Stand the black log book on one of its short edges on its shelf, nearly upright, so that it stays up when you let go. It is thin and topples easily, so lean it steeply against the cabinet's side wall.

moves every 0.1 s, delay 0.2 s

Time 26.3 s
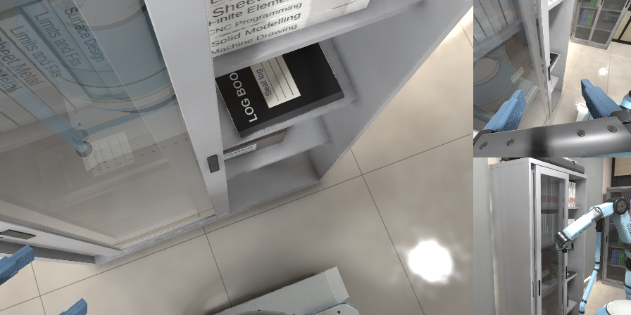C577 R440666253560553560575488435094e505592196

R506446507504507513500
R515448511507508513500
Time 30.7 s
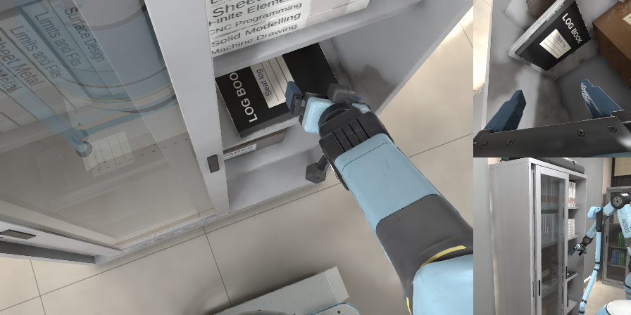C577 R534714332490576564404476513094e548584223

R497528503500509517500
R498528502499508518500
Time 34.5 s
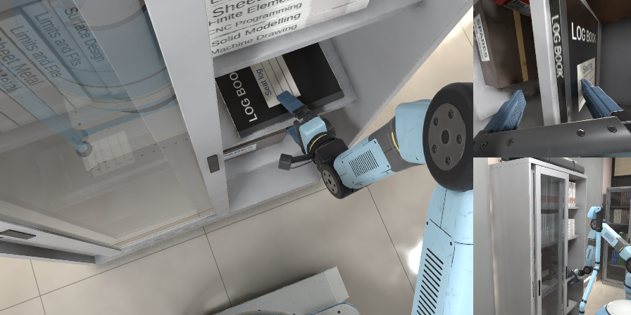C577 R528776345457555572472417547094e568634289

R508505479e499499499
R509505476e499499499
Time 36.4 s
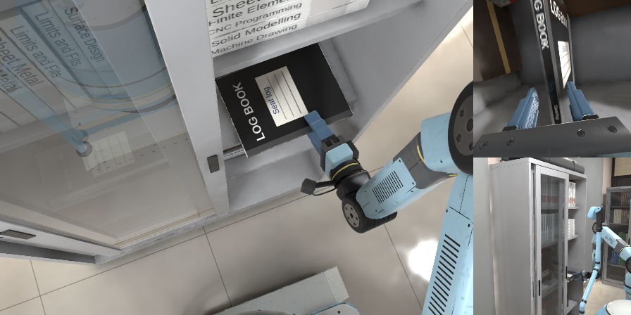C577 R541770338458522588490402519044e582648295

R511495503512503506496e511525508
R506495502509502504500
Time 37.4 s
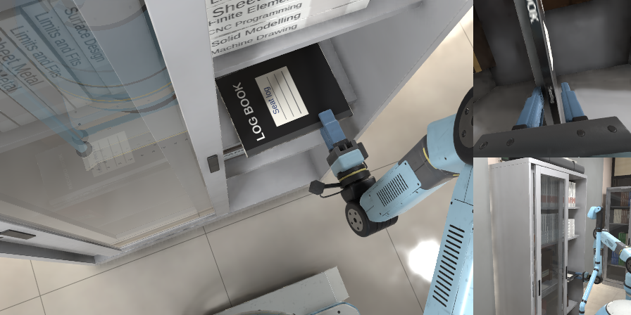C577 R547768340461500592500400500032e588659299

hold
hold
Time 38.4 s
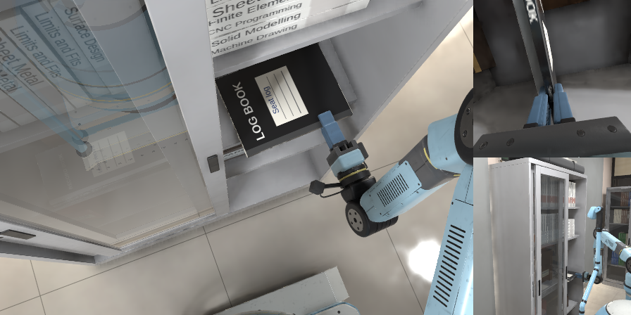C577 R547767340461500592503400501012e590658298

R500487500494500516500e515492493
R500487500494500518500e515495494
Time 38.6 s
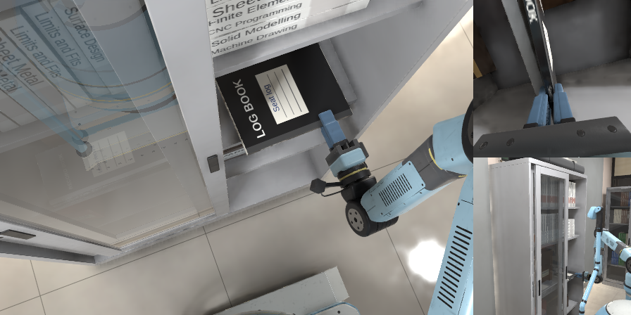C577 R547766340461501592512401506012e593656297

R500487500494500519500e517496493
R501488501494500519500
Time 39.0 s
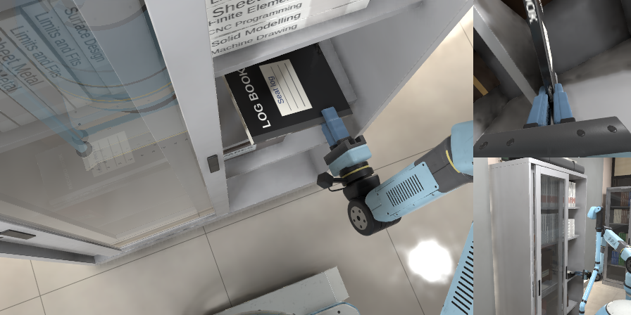C577 R547761340461501592536408516012e599653293

R502490503494501518500
R501490505494501518500e515498493
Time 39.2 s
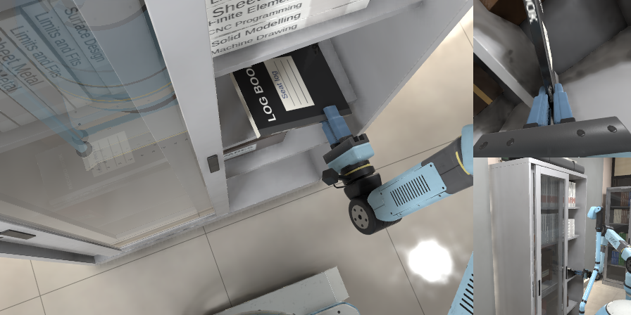C577 R547759341461500592548414520012e604653292

R501491506495500518500
R501492507495500518500
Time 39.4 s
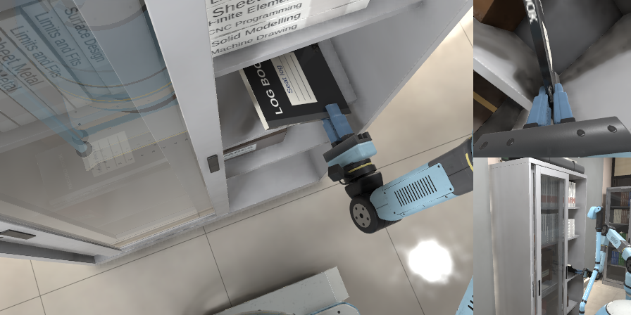C577 R548758342462500593558422524012e607652290

R503492508494501519500
R502492508494500519500e516502493
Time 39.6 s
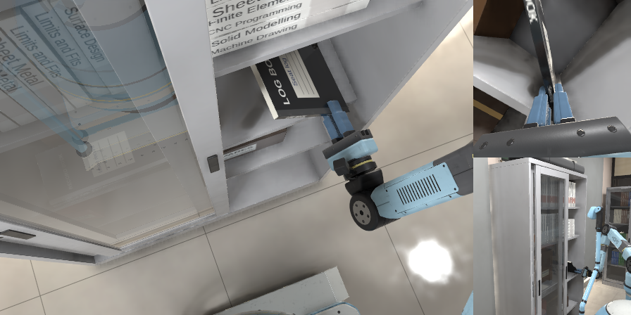C577 R548756343462500593568432527012e611653289

R504493509495500518500e515503494
R503494508495500518500
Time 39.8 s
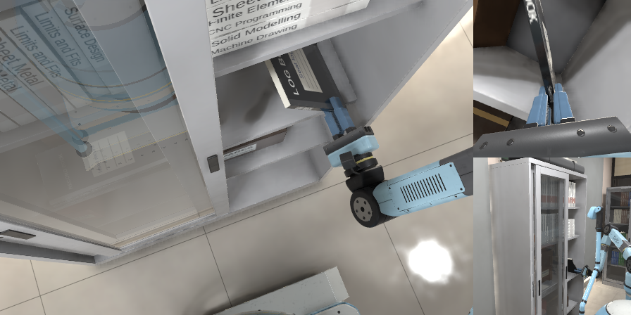C577 R549755345464500593577443530012e614653287

R505495508495500518500
R505495507495500518500
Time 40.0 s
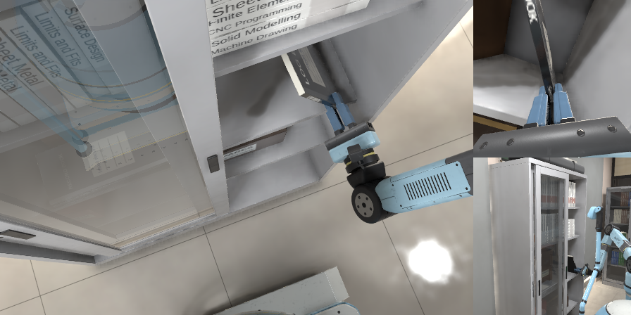C577 R549754347464500593583455532012e618654286

R506495506495500518500
R508496505495500518500e518507492
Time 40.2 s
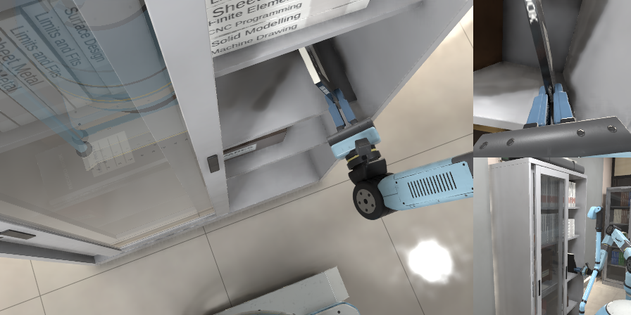C577 R550754349464499593588468534012e622655284

R508497504495500518500e517507492
R508498503495500516500e518508491
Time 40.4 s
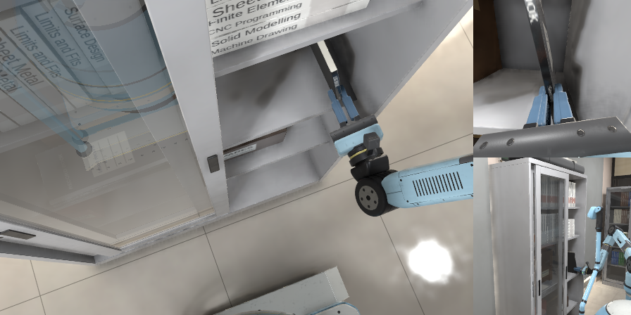C577 R552753350464499593592481535012e626657282

R507498502496500514500e518508491
R505498502497500510500e513507493
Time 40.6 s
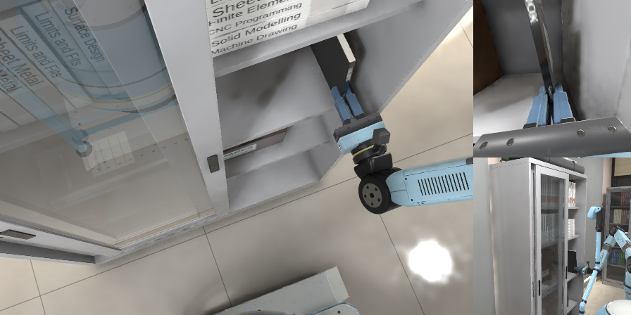C577 R554753351464499593593495535012e630658280

R503498501499500507500
R502498501500500504500
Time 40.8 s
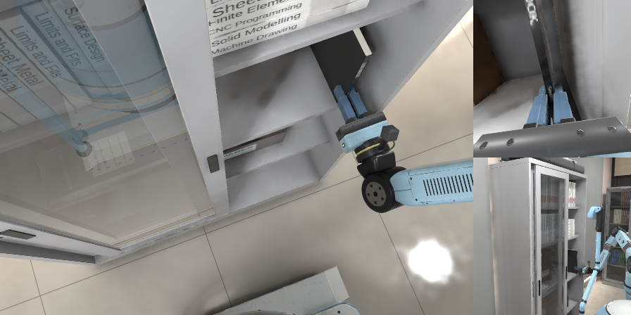C577 R555753351464499593593505536012e632659279

R501498500
hold
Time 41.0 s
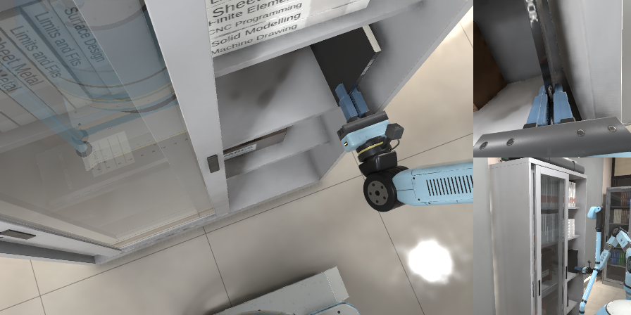C577 R556753351465498593593510535012e634660278

hold
R500499499500500501500
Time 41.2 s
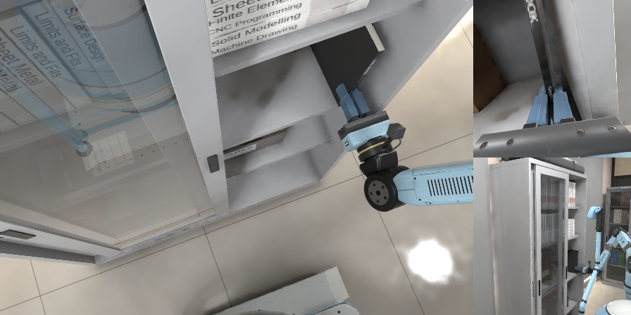C577 R556753352465498594593510535012e634660278

R501500499499500503500
R501501499498500503500e508505496
R501501499498500502500e510506495
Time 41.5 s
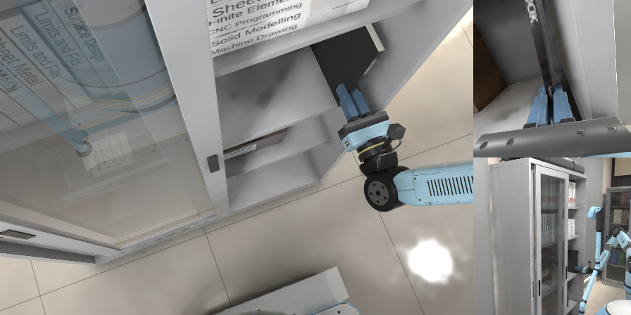C577 R556753351465498594593511535012e635661278

R500501499e507503496
Re502499498
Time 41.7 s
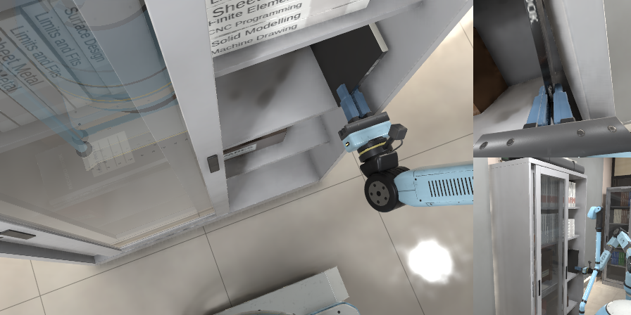C577 R556754351465498594593514535012e637663277

hold
hold
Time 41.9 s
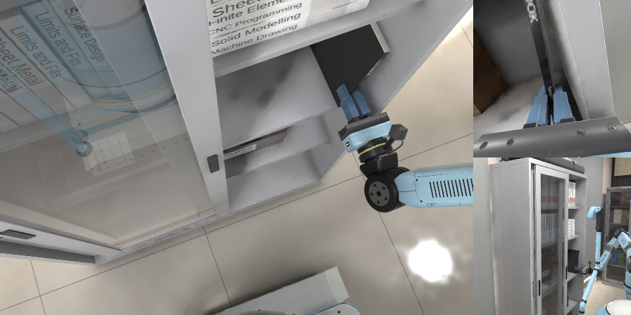C577 R557754351465498594592515535012e638664277

R500500499498500499510
R500500499498500499506
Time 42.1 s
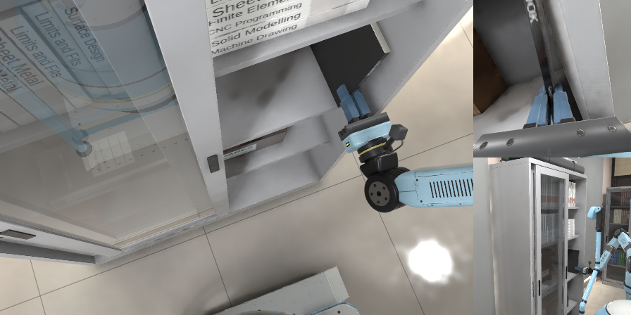C577 R557754351465498594592515535012e638664277

hold
R499499500
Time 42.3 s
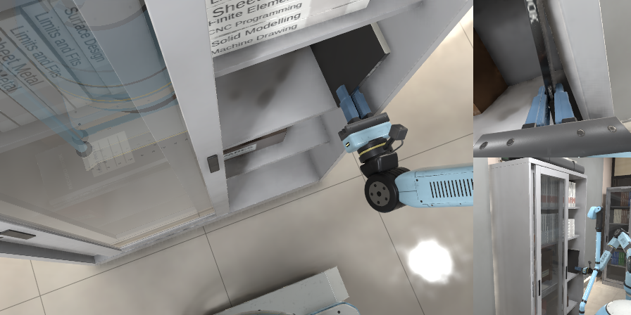C577 R557754351465499594593515535021e637663277

R500499497
R503498491
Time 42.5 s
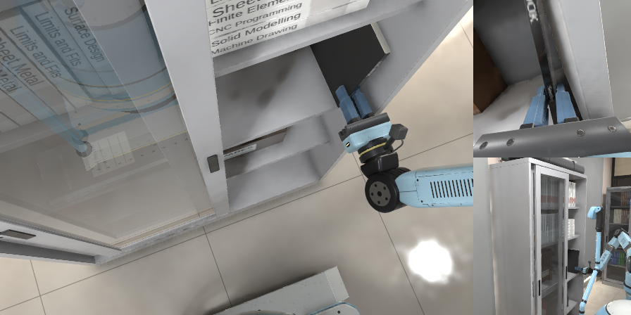C577 R557754351465500594593515535018e637663277

R506498484
R508499477
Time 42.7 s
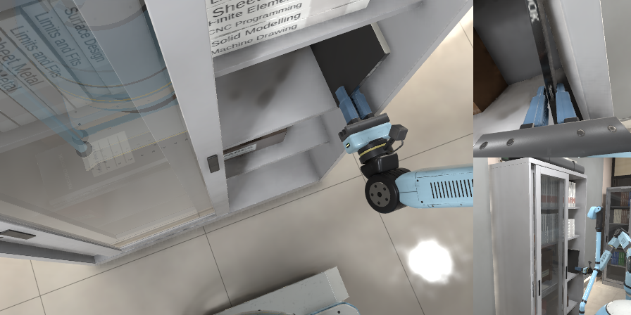C577 R557754350465500594593515535018e638662276

R508498470498499498519e508491489
R506496465495499496500e502479488
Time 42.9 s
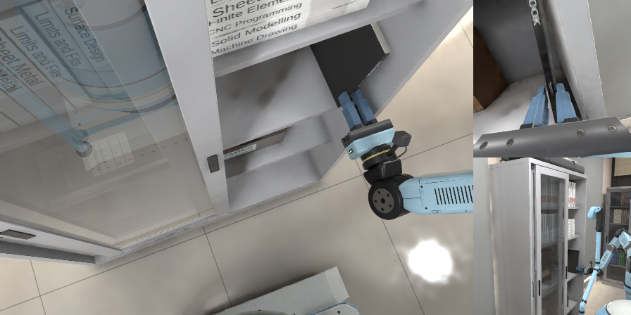C577 R559754345465500594593515535018e640662274

R502494466493500494535
R501495469492500493500
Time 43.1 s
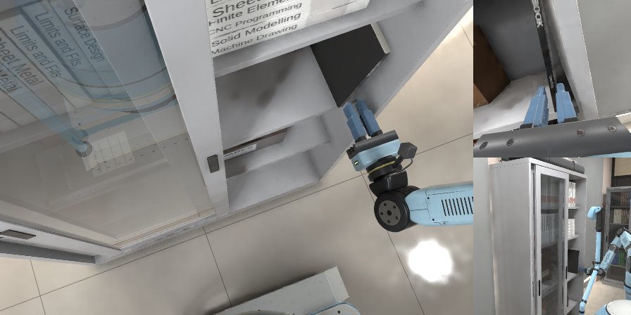C577 R560754338464504593593513535027e641658271

R500495476493500494523
R500496483495500496500
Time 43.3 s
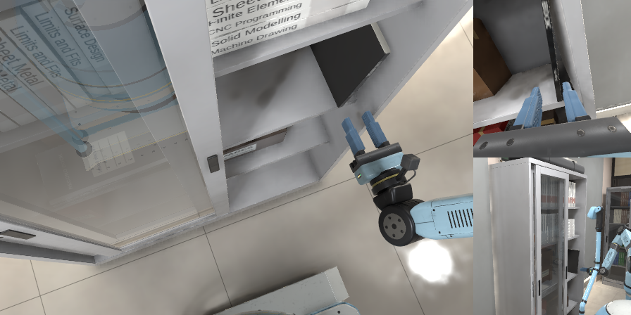C577 R561753331465511593593511534045e640652269

R500497490
R499498496499499499500
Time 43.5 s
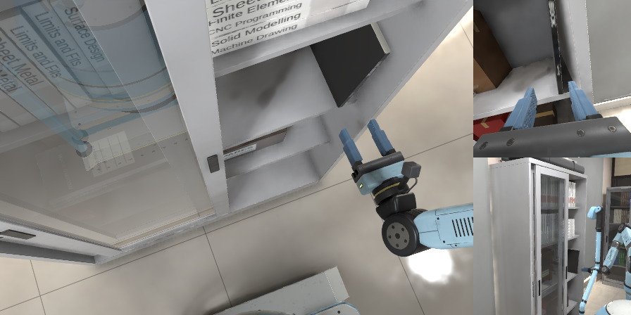C577 R561752327465516592594509534059e639648267

hold
R499499500500500500500
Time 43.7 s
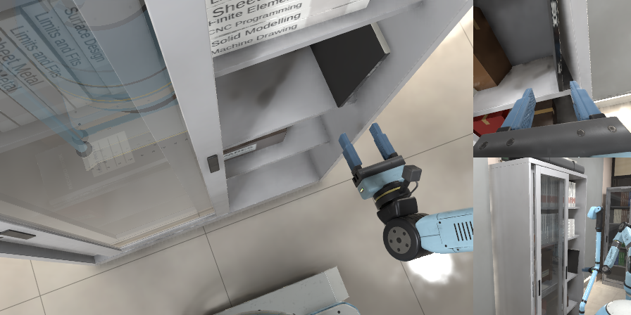C577 R561752326465517592594509534059e639647266

Re497499502
hold
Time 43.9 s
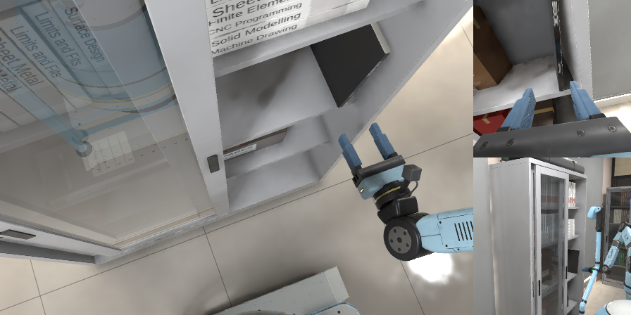C577 R561752326465517592594509534059e639647266

hold
hold
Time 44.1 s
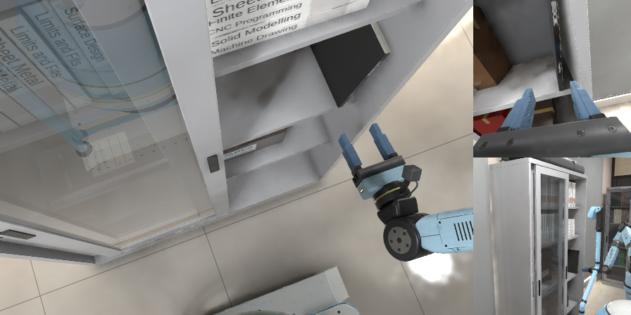C577 R561752326465517592594509534059e638647267

hold
hold
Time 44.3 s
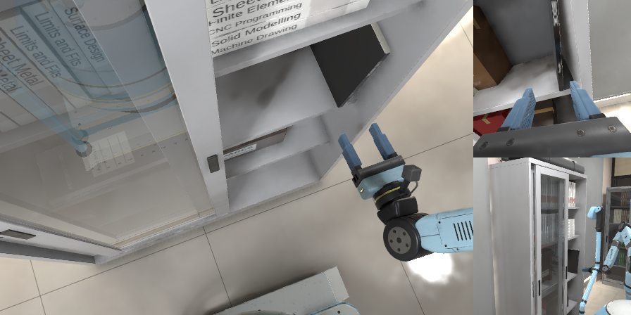C577 R561752326465517592594509534059e638647267

hold
hold
